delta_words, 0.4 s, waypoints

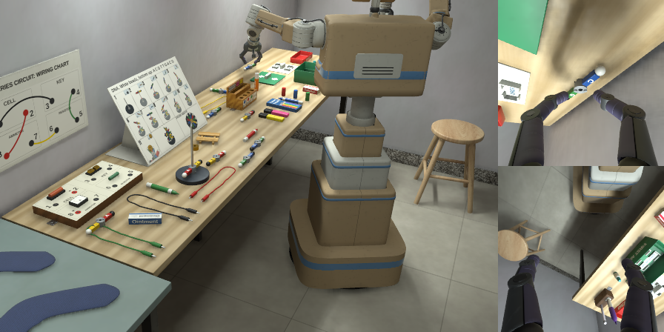R 654 665 2496, 0 100 0, -100 0 -8, 126, tips 0 -74 146, 0 74 147. L 37 864 2695, -7 86 51, -99 0 -13, 38, tips 0 28 146, 0 -27 147. Base. Camera 910, 2 49 87, 100 -3 0

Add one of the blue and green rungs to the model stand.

R right 0i500500500 L left 2 down 28 away 18 tipaway 0 open 1t500500500i500500500 B500500500
